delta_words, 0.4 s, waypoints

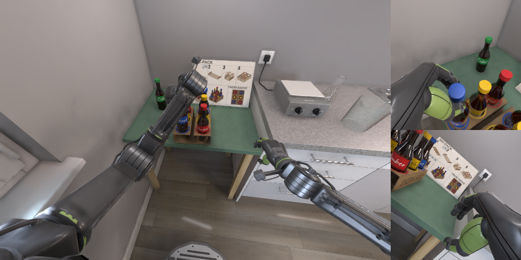R 265 493 356, -1 88 47, -1 -47 88, 44, tips 15 17 124, 24 76 125, 6 76 125, -10 40 66, -22 39 60. L -70 364 559, 16 82 55, 96 -1 -27, 18, tips 15 -29 124, 24 -60 125, 7 -64 125, -10 -42 56, -22 -42 51. Base. Head 6 45. Camera 626, 0 71 71, 100 0 0

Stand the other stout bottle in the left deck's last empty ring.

R right 0 tipaway 0 close 1t500499500m500500500r500500501l500500500 L down 18 near 2 tipaway 0 close 15t502481494i498509497m500510496r500500500l500500500
